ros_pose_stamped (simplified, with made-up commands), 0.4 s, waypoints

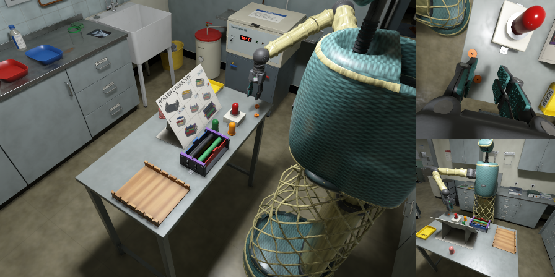R 462 -403 138, 3 10 -99, 99 -16 1, 41. Base. Camera 134 951 1105, 30 -65 -70, -91 -42 0
pose: {position: {x: 0.4617, y: -0.4031, z: 0.1375}, orientation: {x: -0.761, y: -0.646, z: -0.043, w: 0.029}}
gripper: {position: 0.0410}
base: {forward: 0.0000, left: 0.0000, turn_left: 0.000}

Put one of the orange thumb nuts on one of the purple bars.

pose: {position: {x: 0.4482, y: -0.4644, z: 0.0670}, orientation: {x: -0.708, y: -0.707, z: -0.004, w: -0.004}}
